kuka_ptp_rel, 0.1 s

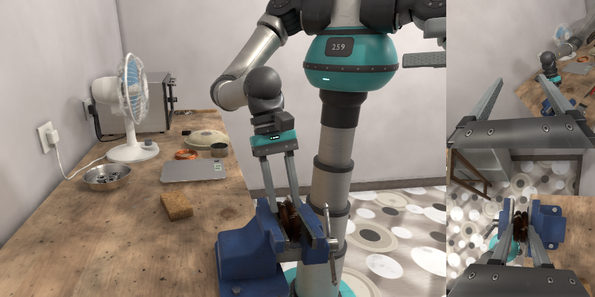R joints 41 18 -55 98 -132 86 15, 407 42 150, 14 34 -93, 70 -70 -15, 32. L joints 17 42 15 100 -60 81 -79, 413 207 433, 33 -94 -7, -87 -27 -42, 80. Torso joints 445. Camera 835 247 447, -72 -59 -37, -63 77 -2

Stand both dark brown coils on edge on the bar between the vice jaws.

R: PTP_REL {A1 -0.13, A2 0.03, A3 0.07, A4 -0.37, A5 0.25, A6 -0.36, A7 -0.32}
R: GRIP(0.0)
